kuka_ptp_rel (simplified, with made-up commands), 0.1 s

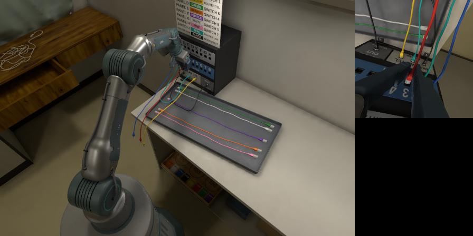R joints -25 48 64 -10 47 27, 752 302 899, 37 4 -93, -6 100 2, 10. Torso joints 73. Base. Camera 61 -424 1681, 40 50 -77, 70 -71 -9

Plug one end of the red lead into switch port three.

PTP_REL {A1 0.08, A2 0.33, A3 -0.67, A4 0.09, A5 0.33, A6 -0.18}
GRIP(0.0)
